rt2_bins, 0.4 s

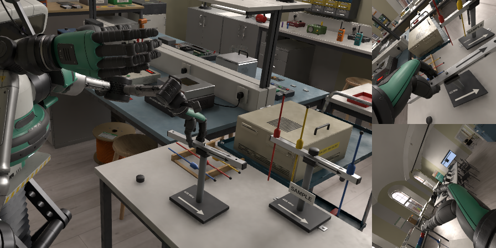R 441 -198 681, 76 63 15, 62 -77 10, 96, tips 15 -12 123, 21 106 124, 4 106 125, -13 107 122, -28 104 102. L 494 305 228, 6 -4 -100, -59 -81 0, 16, tips 14 -29 124, 24 -60 126, 6 -60 126, -10 -43 56, -22 -42 51. Base. Camera 631 -828 822, -14 90 -42, 98 18 7

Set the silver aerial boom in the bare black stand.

0 128 128 128 128 128 128 0 128 128 128 128 128 128 128 128 128 128 128 128 128 128 128 128 129 150 128 128 128 192 128 135 129 128 122 129 128 122 129 128 128 128 128 128 128 128 128 128
